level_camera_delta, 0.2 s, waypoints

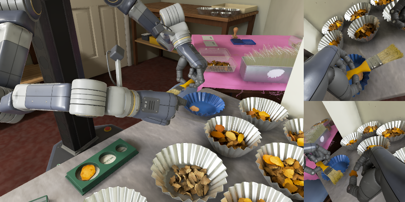R 41 298 497, 28 52 81, 95 -2 -32, 5, tips 18 33 106, 18 60 108, 7 45 64, -10 42 58, -22 41 52. L 113 318 621, -14 98 -15, -76 -1 65, 4, tips 18 -33 106, 18 -58 108, 6 -45 62, -10 -43 56, -22 -42 51. Base. Camera 405, -1 51 86, 100 2 0

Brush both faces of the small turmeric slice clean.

R506486499516505493495t500502499i501495498m500500500r500500500l500500500 L504500490486505512496t501493497i501508497m500501501r500500500l501501501
